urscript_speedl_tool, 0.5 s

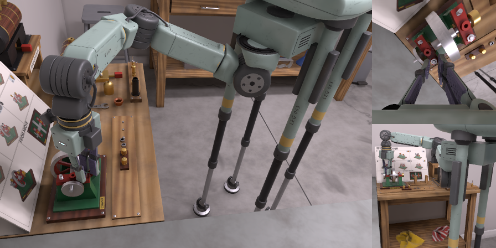R -176 548 452, 0 100 0, 42 0 91, 18. Base. Camera 666, 6 65 76, 100 -9 0

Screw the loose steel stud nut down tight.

speedl(in_tool([0.000, 0.004, 0.000, 0.00, 0.00, -1.05]), a=5)
rq_move(234)
set_base([0.000, 0.000, 0.000])
